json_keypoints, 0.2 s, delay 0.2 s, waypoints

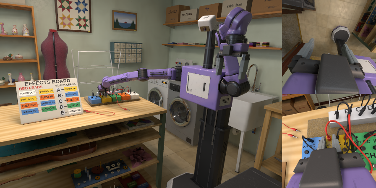R 540 -793 952, 3 -76 -64, -100 -5 0, 22. L 384 393 1304, 0 0 -100, 0 -100 0, 94. Base. Camera 1085 864 1413, -50 -83 -26, -86 50 3
{"right": {"points": [535.7, -701.5, 1029.2, 560.9, -792.1, 951.7, 518.6, -794.1, 951.9]}, "left": {"points": [383.6, 392.8, 1423.7, 383.6, 335.9, 1303.7, 383.5, 449.9, 1303.8]}, "base": [0.0, 0.0, 0.000]}

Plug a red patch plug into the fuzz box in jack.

{"right": {"points": [532.0, -663.4, 1088.0, 558.5, -745.6, 1002.1, 516.2, -748.1, 1001.8]}, "left": {"points": [383.0, 393.7, 1423.7, 383.0, 336.7, 1303.7, 382.9, 450.7, 1303.7]}, "base": [-0.4, 0.0, 0.000]}
